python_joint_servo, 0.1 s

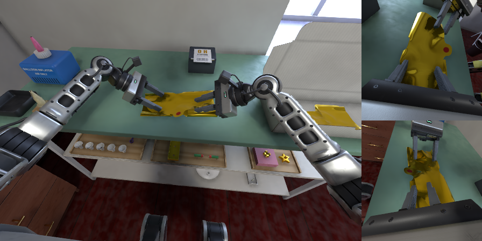R joints 36 26 -38 97 -105 65 -69, 489 -15 40, 21 79 -58, 91 7 42, 26. L joints 42 33 -35 76 -86 78 -68, 520 131 17, 6 -79 -61, -100 -7 0, 68. Torso joints 316. Base. Camera 116 8 404, 63 7 -77, 10 -99 0
right.servo_j([0.632, 0.458, -0.655, 1.690, -1.833, 1.132, -1.200])
right.gripper.move(0.026)
left.servo_j([0.736, 0.583, -0.604, 1.329, -1.496, 1.357, -1.181])
left.gripper.move(0.068)
torso.move(0.316)
base.move(0.000, 0.000, 0.000)

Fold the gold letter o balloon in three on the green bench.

right.servo_j([0.686, 0.452, -0.652, 1.643, -1.780, 1.209, -1.153])
right.gripper.move(0.033)
left.servo_j([0.736, 0.583, -0.604, 1.329, -1.497, 1.357, -1.180])
